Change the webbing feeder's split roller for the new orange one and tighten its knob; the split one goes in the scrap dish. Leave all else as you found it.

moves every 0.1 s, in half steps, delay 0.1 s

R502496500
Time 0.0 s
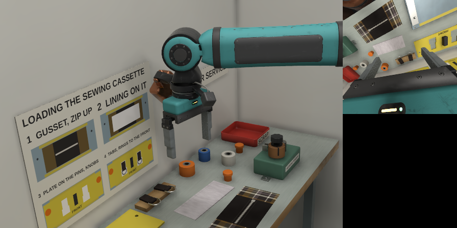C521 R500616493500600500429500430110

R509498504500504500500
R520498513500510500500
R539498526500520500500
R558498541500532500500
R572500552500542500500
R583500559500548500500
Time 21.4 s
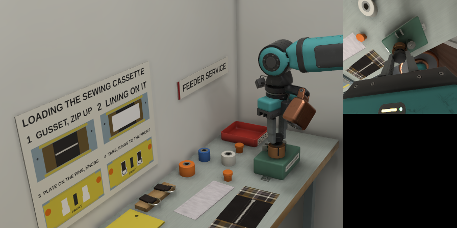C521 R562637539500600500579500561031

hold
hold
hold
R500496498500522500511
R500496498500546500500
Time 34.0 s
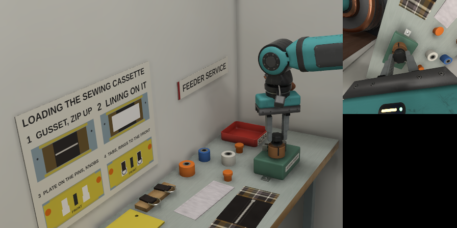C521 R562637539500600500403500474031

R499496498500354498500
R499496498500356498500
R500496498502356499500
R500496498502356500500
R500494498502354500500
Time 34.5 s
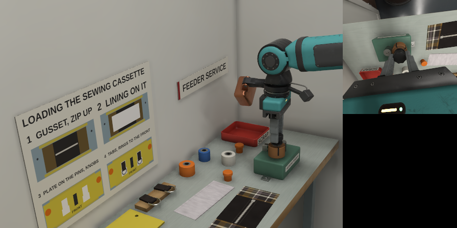C521 R561636539500600500471500404031

R501494496502356500500
R501494496500358500500
R500496498500376500500
R500496498498400500500
R500496498500436500500
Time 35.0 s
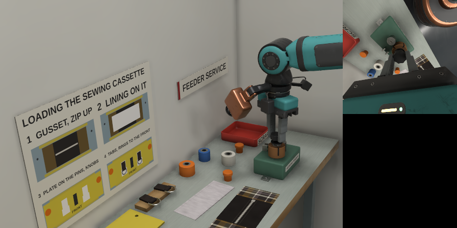C521 R561636539500600501562501421031

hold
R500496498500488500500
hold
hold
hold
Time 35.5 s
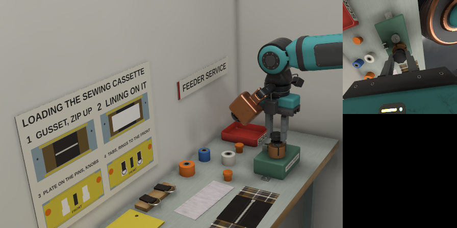C521 R561636539500600500577500436031

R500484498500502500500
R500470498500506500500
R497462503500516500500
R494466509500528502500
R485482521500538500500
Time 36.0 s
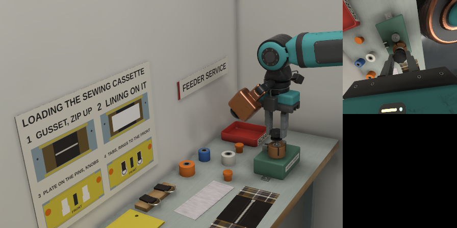C521 R561632539500600500573500432032

R476496533500546500500
R469508542500550500500
R466518547500552500500
R464524549502550500500
R464526547502550500500
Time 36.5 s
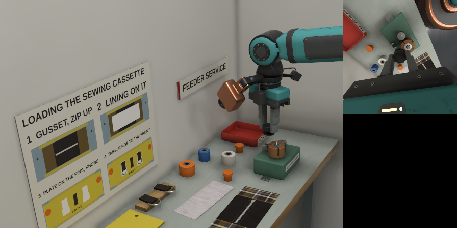C521 R556632546500600500548500412031

R467532544502550500500
R470534540501552502500
R475538535501552502500
R478542530500552502500
R484548525500550500500
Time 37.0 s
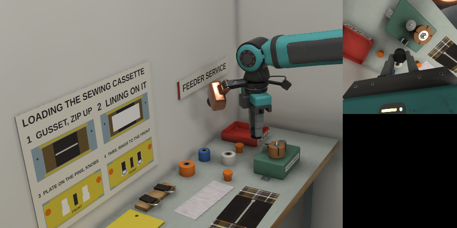C521 R549639555500600500514500401031

R487552520500550500500
R490554514500548500500
R493552511502546500500
R497544505502538500500
R500534502502528500500
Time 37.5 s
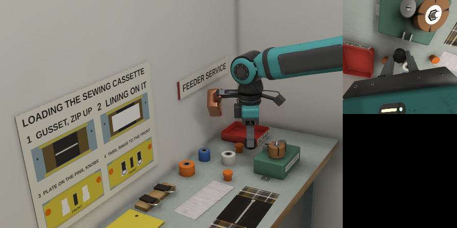C521 R546650559500600500480500402031

R500520500500516500500
hold
hold
hold
hold
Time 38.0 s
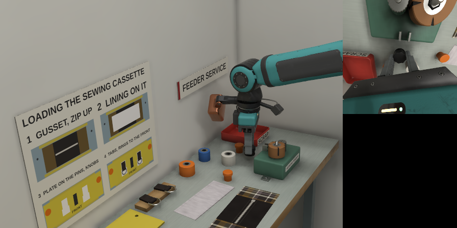C521 R546654559500600500470500405031

R502508499
R502518499
R502524499
R502522499
R502516499
R500512498
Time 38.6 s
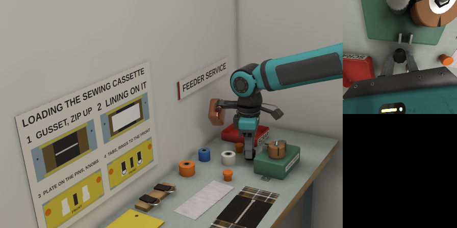C521 R546658559500600500470500404031

hold
R500504498500500502519
hold
hold
hold
